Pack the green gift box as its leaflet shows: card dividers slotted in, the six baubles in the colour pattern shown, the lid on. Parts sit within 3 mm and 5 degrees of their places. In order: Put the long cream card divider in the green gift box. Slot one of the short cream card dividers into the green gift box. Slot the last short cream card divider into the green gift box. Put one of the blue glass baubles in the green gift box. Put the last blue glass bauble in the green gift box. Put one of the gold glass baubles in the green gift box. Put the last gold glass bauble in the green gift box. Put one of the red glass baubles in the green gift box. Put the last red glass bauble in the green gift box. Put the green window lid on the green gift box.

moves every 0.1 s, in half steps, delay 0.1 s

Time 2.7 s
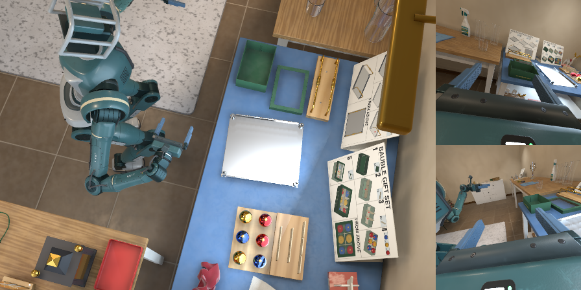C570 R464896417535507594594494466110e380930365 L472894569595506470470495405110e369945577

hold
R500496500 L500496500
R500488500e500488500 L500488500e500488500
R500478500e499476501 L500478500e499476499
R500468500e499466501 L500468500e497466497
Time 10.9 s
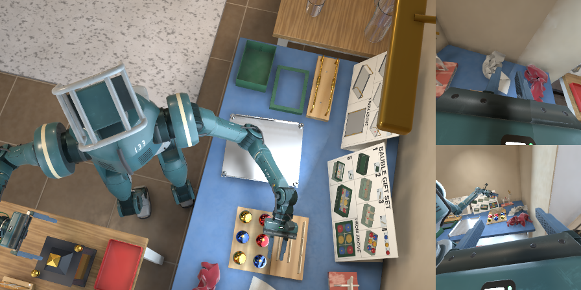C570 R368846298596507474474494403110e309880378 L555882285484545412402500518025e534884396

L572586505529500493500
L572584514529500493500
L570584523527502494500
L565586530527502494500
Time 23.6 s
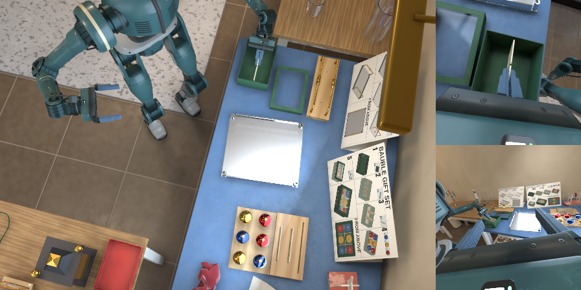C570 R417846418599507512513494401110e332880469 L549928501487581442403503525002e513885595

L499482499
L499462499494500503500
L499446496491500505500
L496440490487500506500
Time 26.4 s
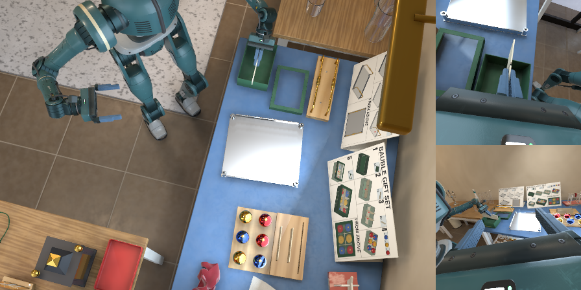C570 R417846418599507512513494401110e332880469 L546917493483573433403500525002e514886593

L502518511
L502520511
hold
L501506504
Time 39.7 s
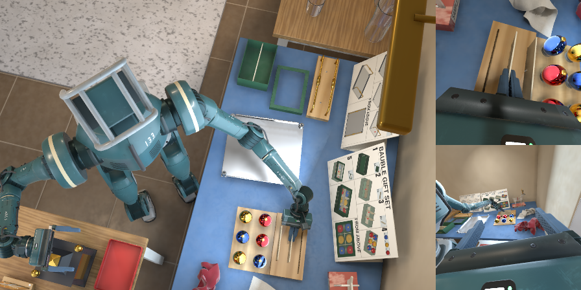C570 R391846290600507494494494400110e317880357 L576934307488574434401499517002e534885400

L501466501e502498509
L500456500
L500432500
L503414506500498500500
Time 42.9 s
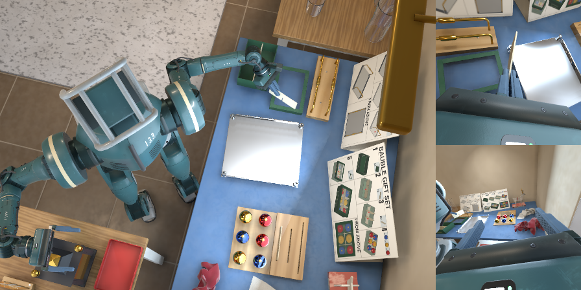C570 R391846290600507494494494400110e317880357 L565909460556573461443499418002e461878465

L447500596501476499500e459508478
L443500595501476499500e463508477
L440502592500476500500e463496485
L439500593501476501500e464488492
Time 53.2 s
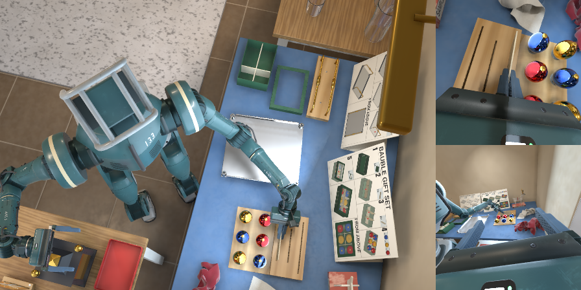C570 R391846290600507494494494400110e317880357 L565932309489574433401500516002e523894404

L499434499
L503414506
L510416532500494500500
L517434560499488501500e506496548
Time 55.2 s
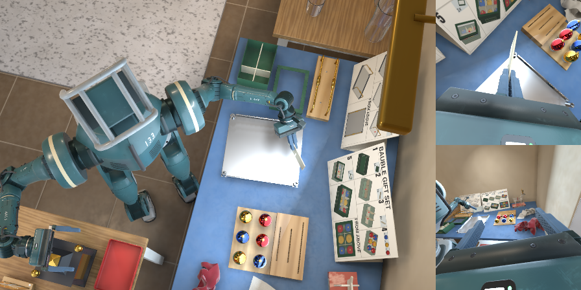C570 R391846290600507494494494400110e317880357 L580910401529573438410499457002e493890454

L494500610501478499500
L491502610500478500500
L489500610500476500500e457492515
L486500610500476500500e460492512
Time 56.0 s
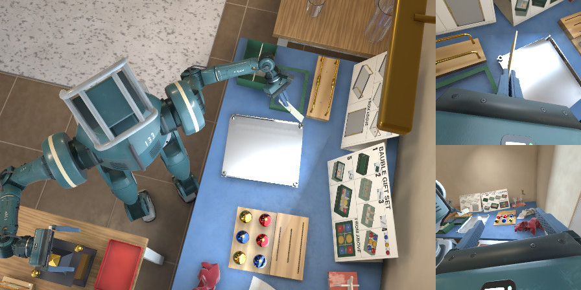C570 R391846290600507494494494400110e317880357 L575910448548573451429499429002e475886461

L469500606500476500500e468486510
L466500606501476499500e468486510
L462500604500476500500e471486510
L459500604500478500500e475486509
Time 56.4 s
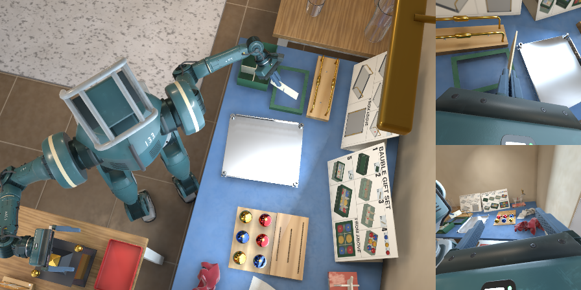C570 R391846290600507494494494400110e317880357 L568910471556573461443500418002e469882463

L457500601500478500500e475486509
L454500601503476500500e477484507
L450500599503476500500e478484509
L448500598500476500500e481482509
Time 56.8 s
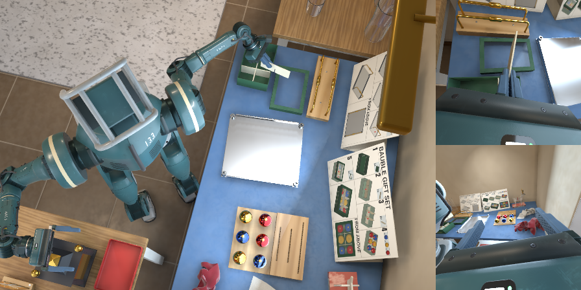C570 R391846290600507494494494400110e317880357 L558910494562573471458500409002e464879465

L448504595500478500500e487484509
L452512587500480500500
L467528556500486500500
L484536528501492501500
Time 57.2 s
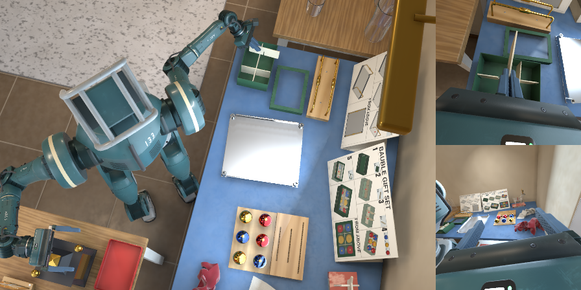C570 R391846290600507494494494400110e317880357 L547912513566573480472499404002e462876467

L495528507
L500510500
hold
L500500500
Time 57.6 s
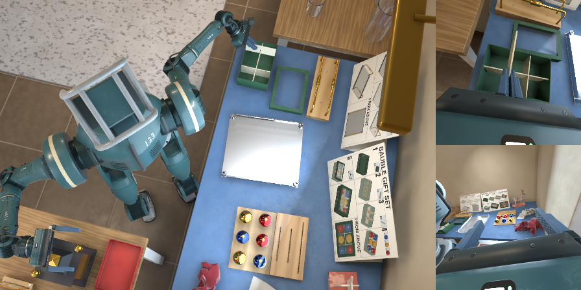C570 R391846290600507494494494400110e317880357 L546917515566573482474500403002e462877467

hold
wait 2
L500510500
L499522501
L499524501
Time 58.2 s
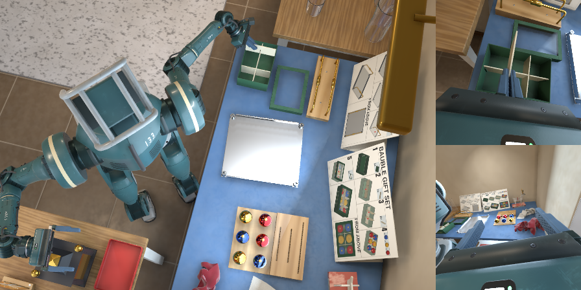C570 R391846290600507494494494400110e317880357 L546918515566573482474499403002e463878466

L500522500
L500528500
L500532500
L500532500
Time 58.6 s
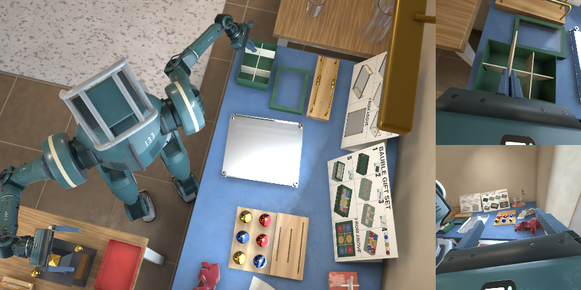C570 R391846290600507494494494400110e317880357 L546924515566573482474499403002e464879465

L500528500e514510495
L500526500e514510495
L500528500e511508498
L500532500e511508498
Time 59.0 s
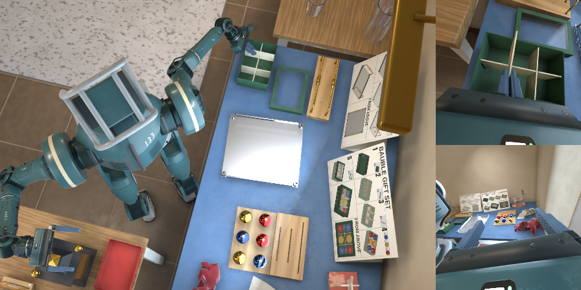C570 R391846290600507494494494400110e317880357 L546930515566573482474499403002e467881464

L499534501e513508496
L500526500
L500516500
L499508499
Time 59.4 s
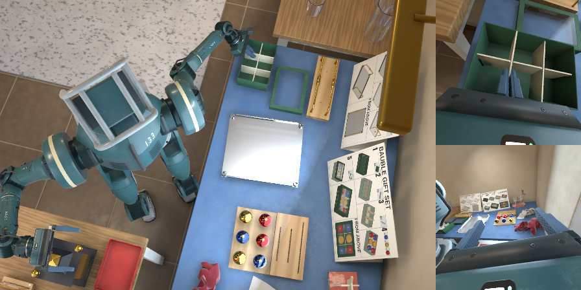C570 R391846290600507494494494400110e317880357 L546936515566573482475500403002e469882464

hold
L499502501
hold
hold
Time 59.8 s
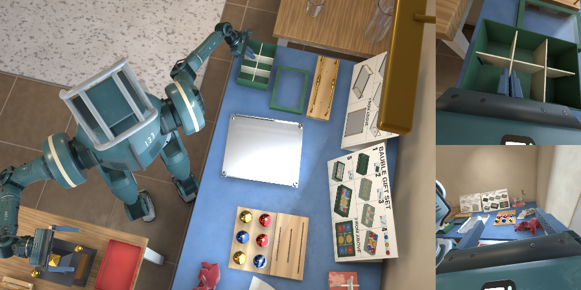C570 R391846290600507494494494400110e317880357 L546937515566573482475500403002e469882464

hold
hold
hold
L499500501
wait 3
L500500500500502500517
hold
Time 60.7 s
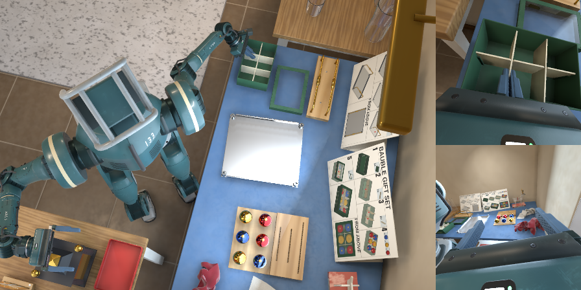C570 R391846290600507494494494400110e317880357 L546937515566573482474500403004e469882464

hold
hold
hold
hold
L500484500
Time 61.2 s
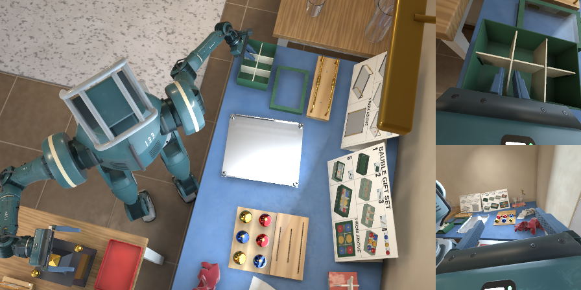C570 R391846290600507494494494400110e317880357 L546937515566573482474500404019e469882464

L500458500
L503432492499502501500
L511414479500506503500e475484509
L524426454501514504500
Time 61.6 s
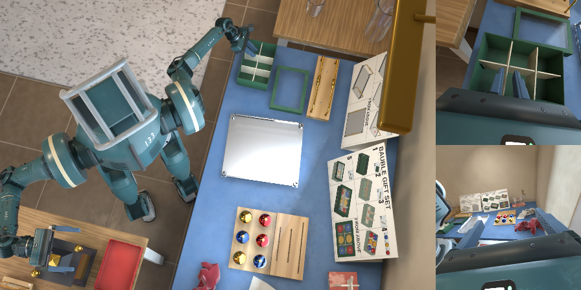C570 R391846290600507494494494400110e317880357 L547924513564574481472499404019e465879465

L538462425504524507500
L549492405504532507540
L552500399502534509500e526508498
L549502396504536510500e531510499
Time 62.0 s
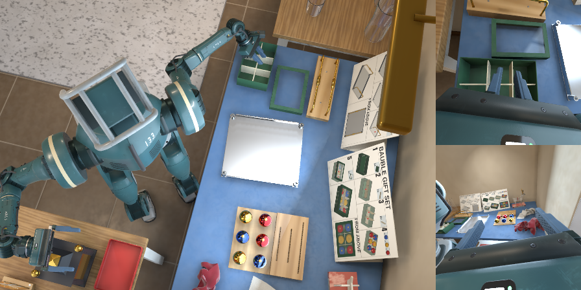C570 R391846290600507494494494400110e317880357 L556919495555578470452500412034e466879466

L545502395505536509500e531506502
L541502396505536509500e531504502
L535502396507536507500e534504502
L531502394508536509500e535504500
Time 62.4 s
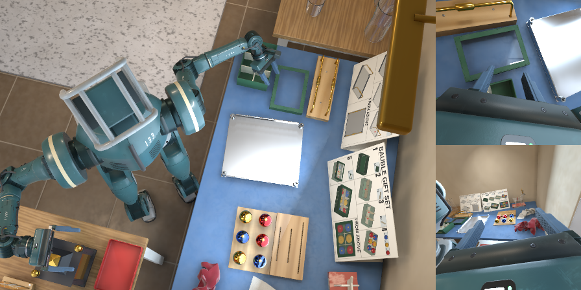C570 R391846290600507494494494400110e317880357 L565919472540583462431500428059e473880466

L527502392507536507500
L524502392507536507500
L518502392508536506500
L514500393510536505500e546502494
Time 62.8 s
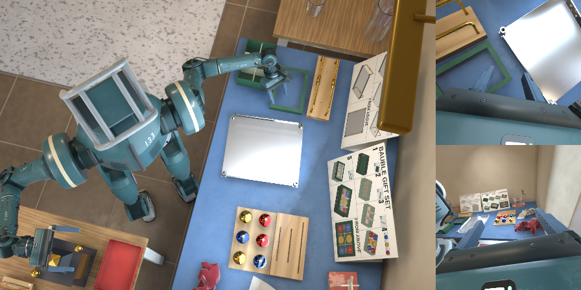C570 R391846290600507494494494400110e317880357 L570920448525588458414500449059e482880466

L508500393510536505500e549504491
L504500391510536505500e553502490
L500502392510536505500
L497502392510536502500
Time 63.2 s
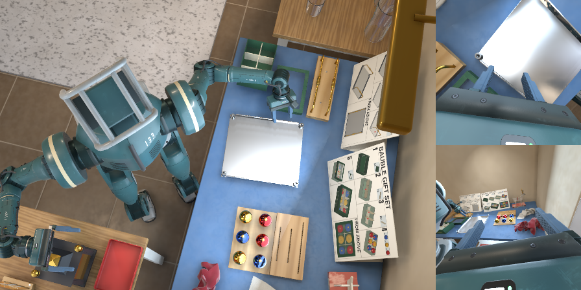C570 R391846290600507494494494400110e317880357 L571920425510591461403500474059e493881464

L491502392510536502500
L489500392510536502500
L484500393510536502500
L479500393511536501500e565500468
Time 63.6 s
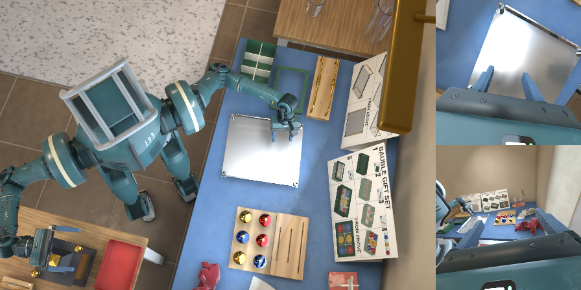C570 R391846290600507494494494400110e317880357 L569920401499595467400500501059e507880460

L476500395510536499500
L473500395509534498500
L470500395509534498500
L466500396509534498500
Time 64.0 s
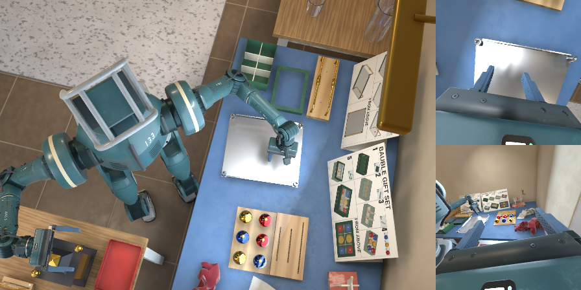C570 R391846290600507494494494400110e317880356 L563920378494597476404500528059e522878451

L461500397509534498500e561494434
L458500400507532496500e553500425
L457500401507532496500e545504416
L454500401507532496500e535512407
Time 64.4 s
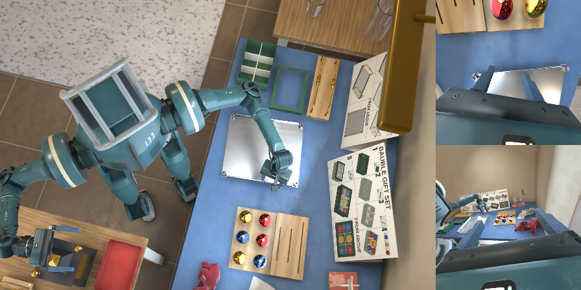C570 R391846290600507494494494400110e317880357 L554920357492599486414500550059e534878435

L453498400506532495500e521520401
L448500401504530496500e508524396
L445500404504530496500
L444500405506530495500e505502398
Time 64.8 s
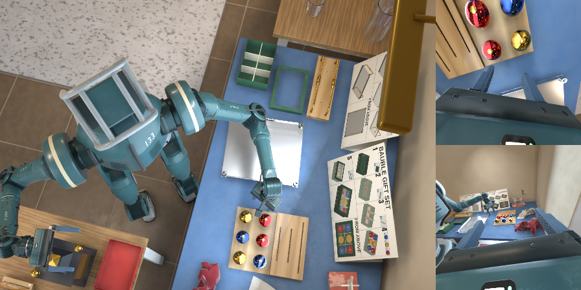C570 R391846290600507494494494400110e317880357 L543920335493599493427500569059e537882412

L443498406505530493500e502494398
L444502408505530493500e498488402
L445508412505528493500e488492403
L457518431503522494500
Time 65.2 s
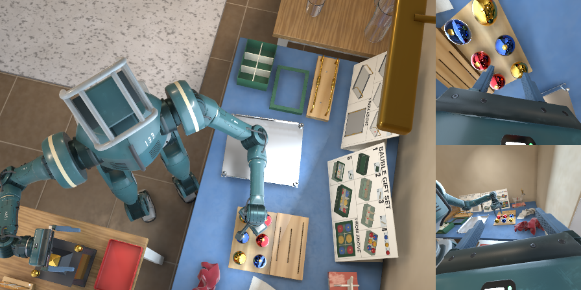C570 R391846290600507494494494400110e317880357 L531921316497600499444500583059e536880390

L475534460501512499500
L489534485500504500500
L497518497
L499504499
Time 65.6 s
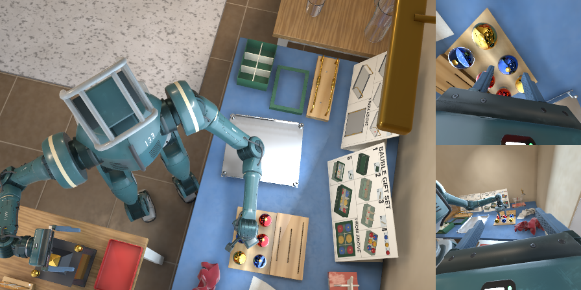C570 R391846290600507494494494400110e317880357 L528927310498600500449499586059e533881385

hold
hold
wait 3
L501518501499502499500
L501536501499502496500
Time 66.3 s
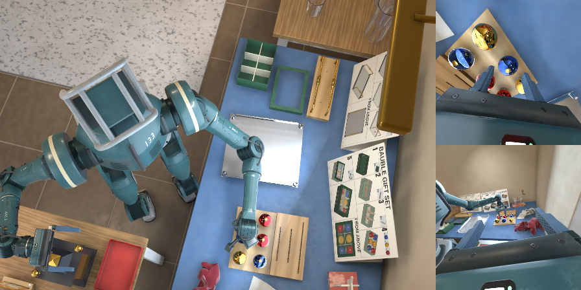C570 R391846290600507494494494400110e317880357 L528928310499600499449500586059e533881385

L500542500
L500534500499500499500
L500520500
hold
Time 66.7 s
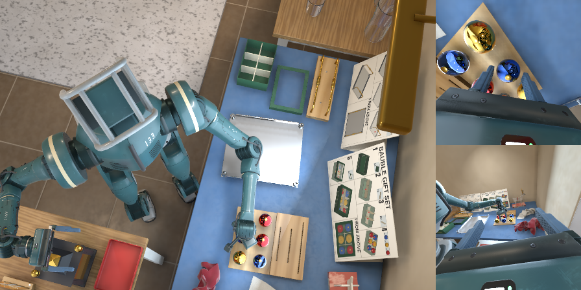C570 R391846290600507494494494400110e317880357 L528935310500600499450501586059e532883386

hold
L500498500500500500497
hold
L500500500500500500497
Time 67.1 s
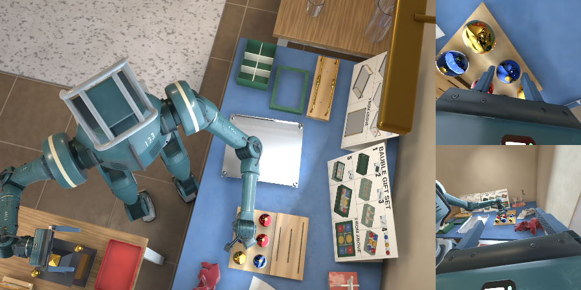C570 R391846290600507494494494400110e317880357 L528935310500600499450501586056e532883386

L500500500
L500500500500500500497
hold
L500500500500500500497
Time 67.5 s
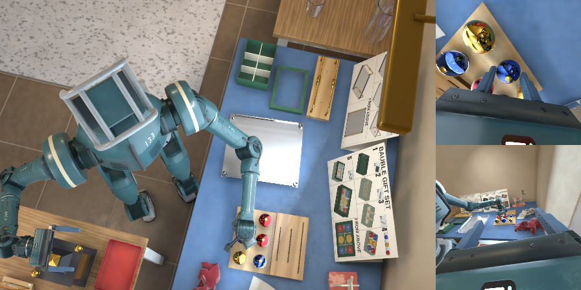C570 R391846290600507494494494400110e317880357 L528935310500600499450501586050e532883386

hold
L500496500500500500497
L500478500
L501456499
L503428500
L505408506500496500500e527466497
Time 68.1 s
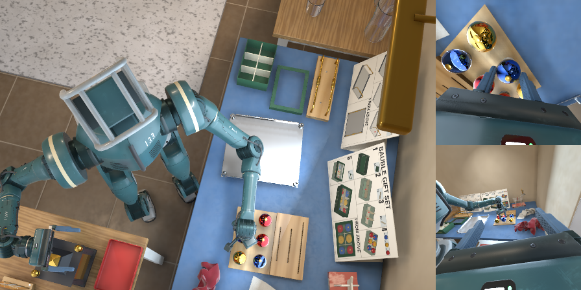C570 R391846290600507494494494400110e317880357 L528928310500600498450501586050e534880386

L520416531500486500500e530472519
L535440557501476501500e527486545
L547470573501468501500e525492566
L552492582501462501500e523490582
